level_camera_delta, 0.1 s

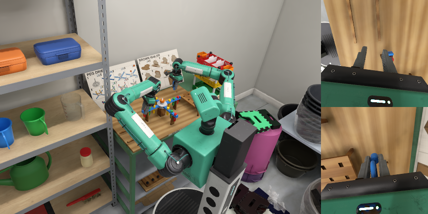R 190 1057 1696, -1 100 1, -61 -1 79, 19. L -33 1005 1302, -23 97 -7, -38 -2 92, 36. Base. Camera 1166, 4 60 80, 100 -7 0

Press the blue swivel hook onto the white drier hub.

R481481455500501500481 L502499470506501484500 B500500500
